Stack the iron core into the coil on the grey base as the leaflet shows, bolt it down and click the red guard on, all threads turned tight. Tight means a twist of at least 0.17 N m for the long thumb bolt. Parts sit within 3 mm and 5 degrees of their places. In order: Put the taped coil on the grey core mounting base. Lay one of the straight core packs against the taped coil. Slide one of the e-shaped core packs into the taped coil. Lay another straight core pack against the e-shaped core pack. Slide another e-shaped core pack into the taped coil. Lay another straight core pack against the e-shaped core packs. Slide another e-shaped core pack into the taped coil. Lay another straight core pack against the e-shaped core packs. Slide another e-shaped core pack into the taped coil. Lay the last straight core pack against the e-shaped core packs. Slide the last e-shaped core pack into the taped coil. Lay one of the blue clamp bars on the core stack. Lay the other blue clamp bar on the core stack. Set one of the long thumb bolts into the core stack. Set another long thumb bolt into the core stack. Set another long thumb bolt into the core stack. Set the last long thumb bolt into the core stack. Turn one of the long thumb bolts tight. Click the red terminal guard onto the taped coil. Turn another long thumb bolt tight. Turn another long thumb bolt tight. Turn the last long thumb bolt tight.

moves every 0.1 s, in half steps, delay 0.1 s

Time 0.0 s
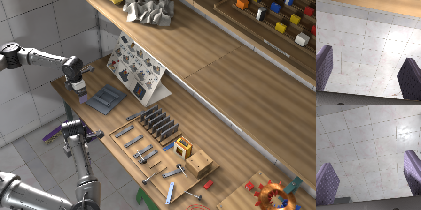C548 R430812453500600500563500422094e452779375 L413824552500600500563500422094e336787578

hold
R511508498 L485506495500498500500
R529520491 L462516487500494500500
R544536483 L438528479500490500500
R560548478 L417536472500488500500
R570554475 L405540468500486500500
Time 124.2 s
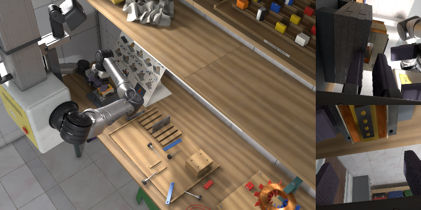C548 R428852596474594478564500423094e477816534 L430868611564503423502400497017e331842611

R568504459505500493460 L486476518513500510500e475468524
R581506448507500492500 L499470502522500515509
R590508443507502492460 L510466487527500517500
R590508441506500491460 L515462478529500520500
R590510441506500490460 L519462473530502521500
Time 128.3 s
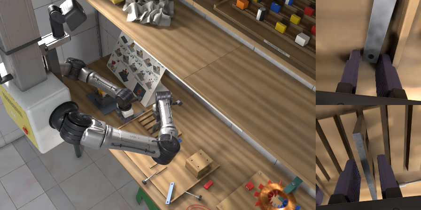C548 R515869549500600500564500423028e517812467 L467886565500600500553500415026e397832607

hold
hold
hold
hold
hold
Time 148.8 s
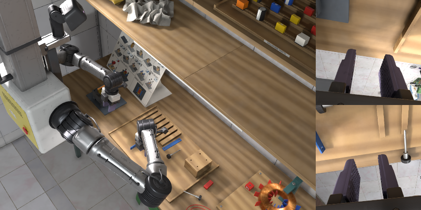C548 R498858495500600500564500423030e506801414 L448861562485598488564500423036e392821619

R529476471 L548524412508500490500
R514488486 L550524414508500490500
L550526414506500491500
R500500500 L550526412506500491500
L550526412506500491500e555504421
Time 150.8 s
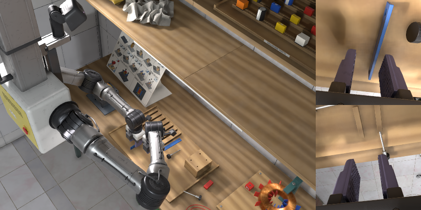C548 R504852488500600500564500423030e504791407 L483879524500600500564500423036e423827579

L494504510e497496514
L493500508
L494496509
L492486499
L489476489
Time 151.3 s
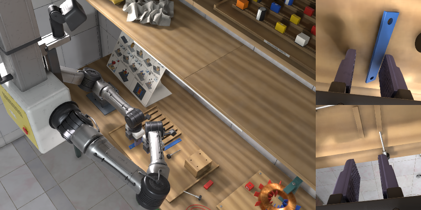C548 R504852488500600500564500423030e504791407 L482880527500600500564500423036e422826582

L482476475
L472482463
L467490459
L469492464
L482496480
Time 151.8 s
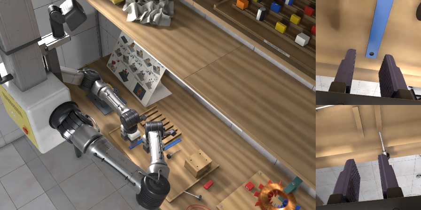C548 R504852488500600500564500423030e504791407 L476875520500600500564500423036e422827581

hold
L500500500
hold
hold
hold
L503516499
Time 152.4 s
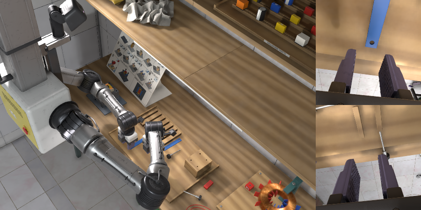C548 R504852488500600500564500423030e504791407 L474875517500600500564500423036e422828580

L505530498
L503534497
L501528498
L500524500
L500518500
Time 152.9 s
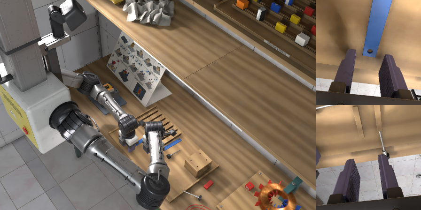C548 R504852488500600500564500423030e504791407 L474881517500600500564500423036e421830578

L500510500
hold
hold
L499500502500500500464
hold
hold
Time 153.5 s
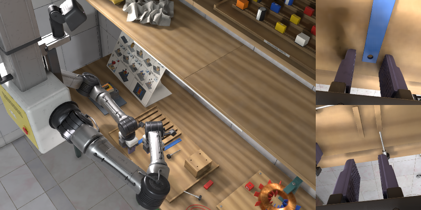C548 R504852488500600500564500423030e504791407 L474884517500600500564500423036e420831578

hold
hold
hold
R507504509500502500504 L499490504e503490508
R516514524 L494472510
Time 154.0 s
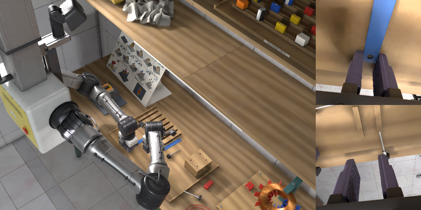C548 R504852488500600500564500423030e504791407 L474884517500600500564500423018e420831578

R530524542 L481458531
R540532557500502500500 L461456553
R544536567 L448460572
R546540572500502500500e521556571 L443464578e456488583
R551542572 L443468578e451484584
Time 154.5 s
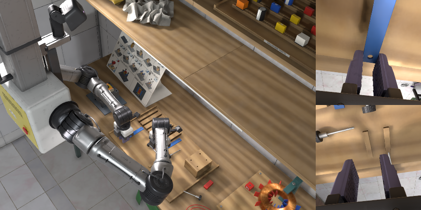C548 R513859500499600500562501422034e508804419 L467874527500600500564500423018e415828591

R552540570501502498500 L443470578e446484580
R548538569501504498500 L440470579e439482577
R544536563 L439472581e433480575
R537532552 L439474581e429478570
R528524537 L440474579e426476567
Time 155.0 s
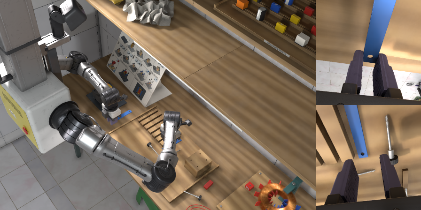C548 R526869519499600500561501420034e511816438 L450865549500600500564500423018e399824613

R516514524500502500500 L442474580e421472563
L441476582e416470559
L439478581e410468552
L440480579e406468546
L439484581e401462542
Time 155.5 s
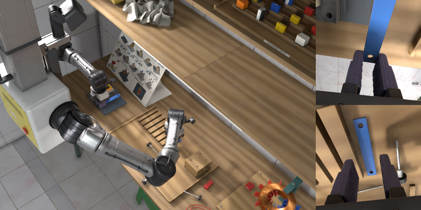C548 R530873525499600500560501420034e512818445 L434859571500600500564500423018e377816629

L439490583e398464534
L441494582e399464526
L443500576e405466518
L453502563e418470510
L466502547500498500500
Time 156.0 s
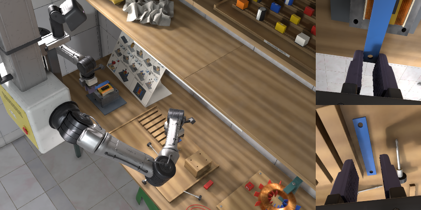C548 R530873524500600500560500420034e512819445 L418856593500600500564500423018e349806637

L480502529
L493502512
hold
hold
hold
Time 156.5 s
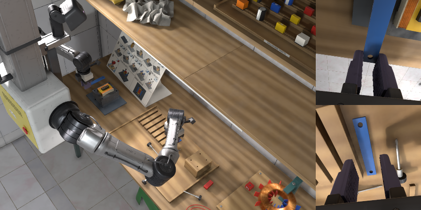C548 R530873524500600500560500420034e512818445 L412857600500600500564500424018e341803638

R499510502500500500466 L512514503
R497518501 L525530503
R497522501 L529538503
R500520500 L525536502
R497522501500502500500 L517528500503500499500
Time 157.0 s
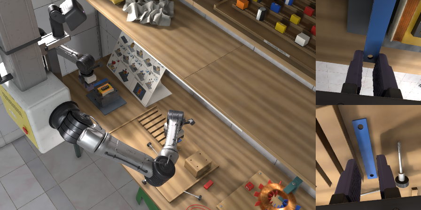C548 R530876524500600500560500420021e511820446 L417862600500600500564500423018e344806637

R497522503 L509520499
R497518501 L505512498
R500514500 L503506497498500499510
R500512500 L501502496498500499509
R500512500 L501502498500500500500
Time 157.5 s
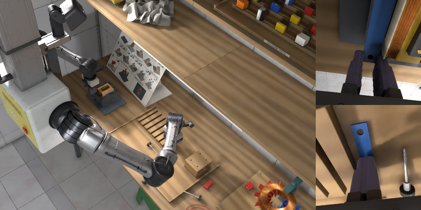C548 R529881525500600500559500419000e510822446 L420867600500600500564500423018e347809636

R500510496
R501506492
R501504487
R497504486
R496504483
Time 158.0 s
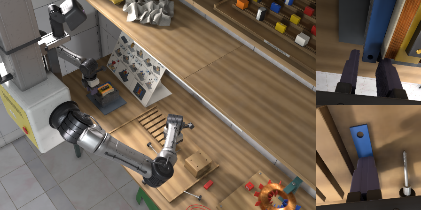C548 R529883524500600500559500419000e509822446 L420867600500600500564500423027e347809636

R497504486 L500498500
R498504488 L500480500
R498502495 L497460503
R499490497 L488454519
R495474496498500499526 L477460536500500500540
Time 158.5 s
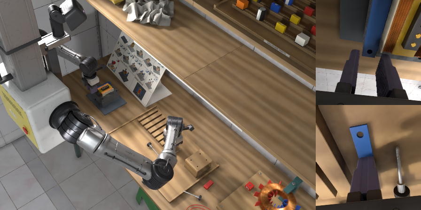C548 R529883521500600500559500419000e509822443 L420863600500600500564500423027e347808637

R485470490 L464468557500500500540
R473476483 L455476570500500500540
R457482472 L450482577500500500540
R451486465 L449484579500500500540e432458497
R459490468 L453486574500500500540
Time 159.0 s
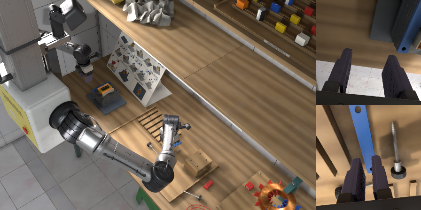C548 R523876517500600500559499419018e509819438 L409855616500600500564500423050e331798638

R468492478 L459488565500500500535
R483496489 L468492552
L479496537
L491498518
hold
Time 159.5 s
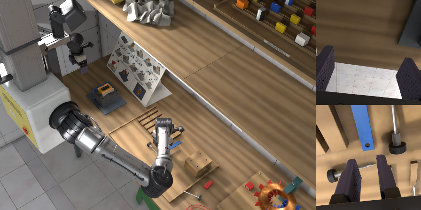C548 R516875512500600500559500419026e508817432 L399852632501600500564499423094e319791636

R500500500 L500500500
hold
R500502500
R504514500
R508528501
R504532501502498501500
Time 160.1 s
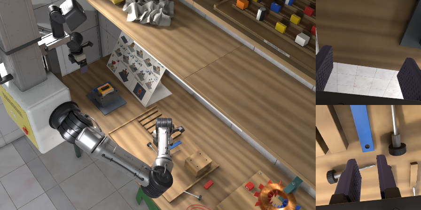C548 R517876512500600500559500419026e508817432 L399852632501600500564500423094e318791636

R500530500
R500526500500500500500
R500518500
R500510500
hold
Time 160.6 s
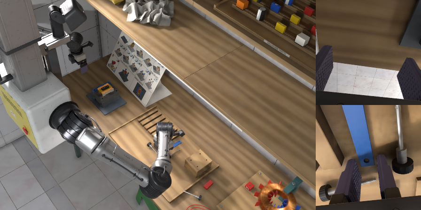C548 R517883512500600500560500420026e507820433 L399852632500600500564500423094e318791636

hold
R500500500500500500474
hold
hold
hold
hold
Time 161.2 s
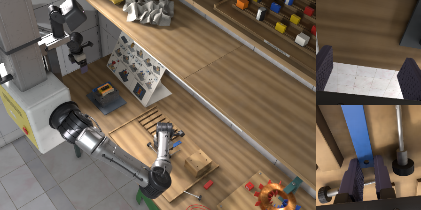C548 R517884512500600500560500420019e507820433 L399852632500600500564500423094e318791636

hold
R494490504
R487470510
R471458525
R446456543500498500500
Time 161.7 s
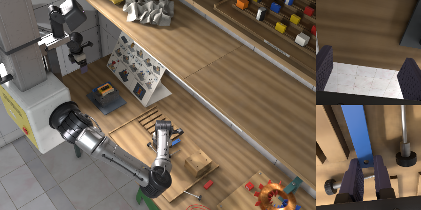C548 R515880514500600500560500420018e507820433 L399852632500600500564500423094e318791636

R427462557e507516548
R418466564
R418472564500498500500
R416476563
R416478565
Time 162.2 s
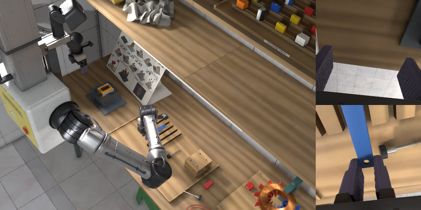C548 R495870529500600500561500421018e508825447 L399852632500600500564500423094e318791636

R416478565500498500500
R416480565e485524591
R416480565e492506596
R417480566502498501500e497490600
R417482566e501472604
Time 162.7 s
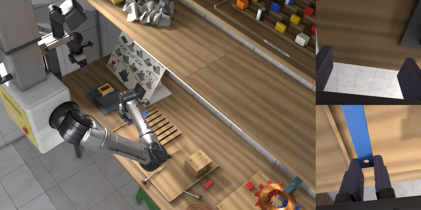C548 R471865547500600500562500421018e504832471 L399852632500600500564500423094e319791636

R416482565500498500500e492474605
R416482565e482476605
R416484565e472478603
R416484565502498501500e469474599
R418484564e461472596
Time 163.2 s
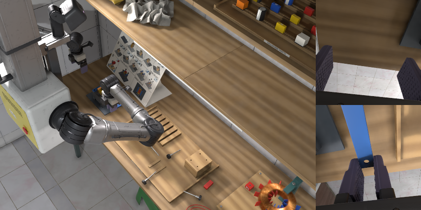C548 R448860565500600500563500422018e501826500 L399852632500600500564500423094e319791636

R422484559500498500500e452480586
R434486551
R450490538
R470494522
R488498508
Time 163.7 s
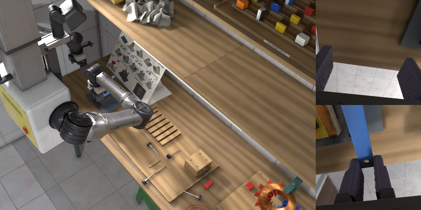C548 R431857578500600500564500423018e489822521 L399852632500600500564500423094e318791636

hold
hold
hold
R506514511
R511530522
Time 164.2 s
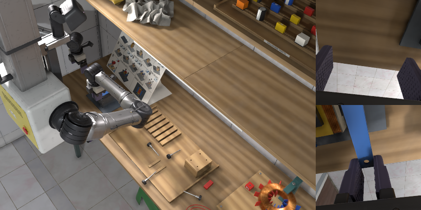C548 R430857579500600500564500423018e487822522 L399852632500600500564500423094e318791636

R512538524500498500500
R510536523
R507528516
R501518509
R498512506
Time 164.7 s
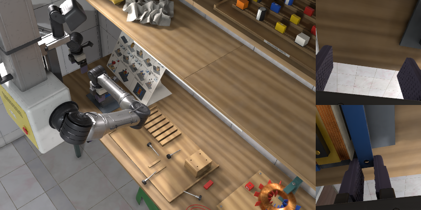C548 R432866585500600500564500423018e485824522 L399852632500600500564500423094e318791636

R496508505500500500510
R497502501500500500509
R500500500
hold
hold
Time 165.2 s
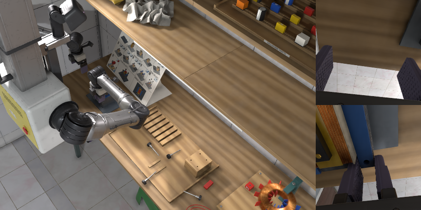C548 R432867585500600500564500424025e484824523 L399852632500600500564500423094e318791636

hold
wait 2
R500478500
R503456497500504500500
R516456487500514500500
R530470473500524500515e530492478
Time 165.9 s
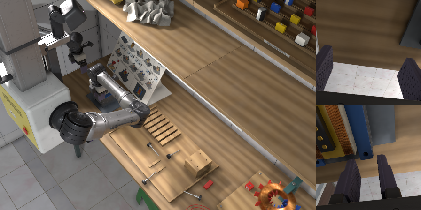C548 R432861585500600500562500422027e485823523 L399852632500600500564500423094e318791636

R542484461500532500500e536500463
R548496455500536500500e537508450
R550504451498536499500
R552506450498536499500
R555510449500538500500e546494439
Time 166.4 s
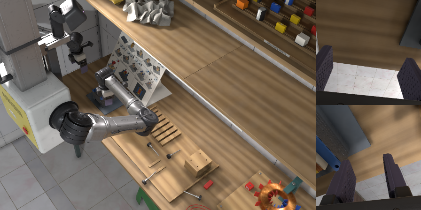C548 R445859573500600500535500406042e494824512 L399852632501600500564500423094e318791636

R558510448500538500500e549484438
R558510448498536499500e539494434
R556514447500536500500e528504429
R556516447500536500500
R556514447498538499500
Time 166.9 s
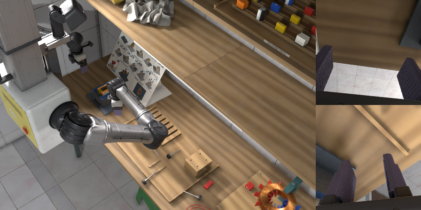C548 R460862559500600500501500400042e505823494 L399852632501600500564500423094e318791636

R556516447498538499500
R558516448500536500500
R558516446500536500500
R556516447501536498500
R555518449499536497500e511490429
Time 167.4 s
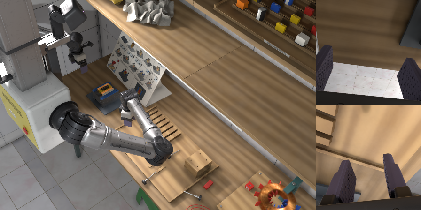C548 R476866545500600499466500406042e510824473 L399852632501600500564500423094e318791636

R555518449500538500500e504494431
R558516448500538500500e499498428
R556518447500536500500
R552518452500534500500
R548516457499532497500
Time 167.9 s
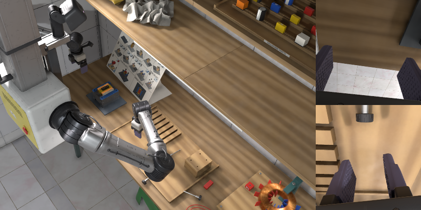C548 R491871531500600499436500423042e511822453 L399852632501600500564500423094e318791636

R538512466499526497500
R526508474500518500500
R514504486
R504502495500502500500
R499500502
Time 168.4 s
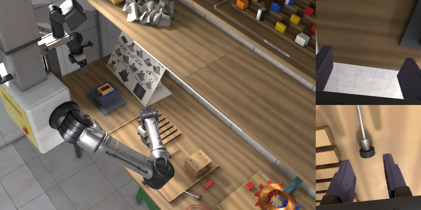C548 R499873523501600499424500436042e510820444 L399852632501600500564500423094e318791636

R499500502
R500502500
R500516500
R499532502498498499500
R499538502
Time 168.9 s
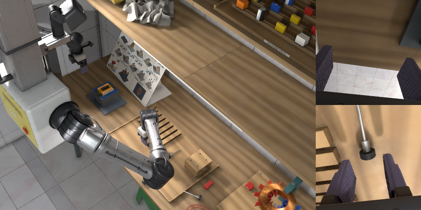C548 R499876524501600499424500436042e510821444 L399852632501600500564500423094e318791636

R499534502
R500528500
R500520500
R500510500
hold
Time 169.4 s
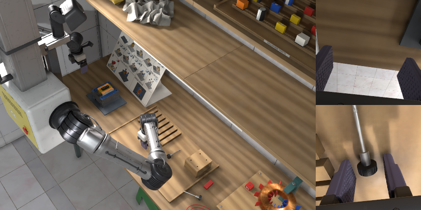C548 R499883524501600498424500435042e508824445 L399852632500600500564500423094e318791636

hold
R500500500500500500460
R500500500500500500460
R500500500500500500460
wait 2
R500500500500500500464
hold
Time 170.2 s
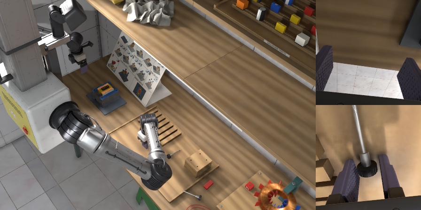C548 R499883524501600498424500435027e508824445 L399852632500600500564500423094e318791636

hold
R499486502 L507492494499502504500
R497464503502500501500e511482500 L520478482496506509500
R491450518505498509500 L535462471495512513500
R475450540509492521500 L549450459491516516500
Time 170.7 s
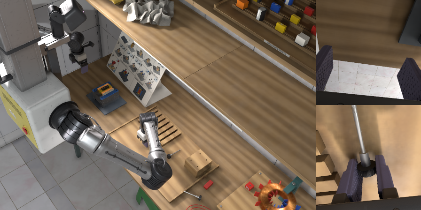C548 R498880524501600499424500435022e509823445 L401850630497600499563501422094e322791637

R460454562510488528500 L555442453490516520500
R451454573513488531500 L556438451487518523500
R451454579515488532500 L556438451487518521500
R448456582517488533500 L554442453486516518500e596472508
R445458583517490533500 L544454460487514516500e584454506
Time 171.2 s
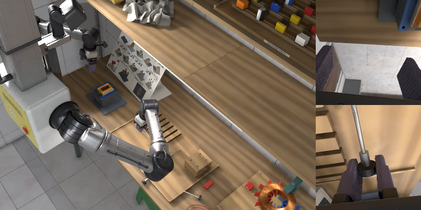C548 R488867540476597508432489427022e510824456 L415834618479597491549502413094e345791641

R444458585517490533500 L531466471491510511500e561450503
R444458585518488531500 L517478483495506507500e534468501
R443458587520490532500 L507490494
R443460587520490530500
R446462586520490530500
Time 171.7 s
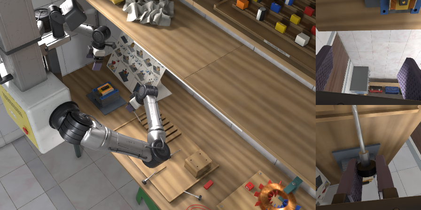C548 R473855564447583519445483419022e506829475 L423826611469594486542500409094e359782642

R446460586520492530500
R446462586520492530500
R446464586522492530500
R446464586522494530500
R448468582523496529500
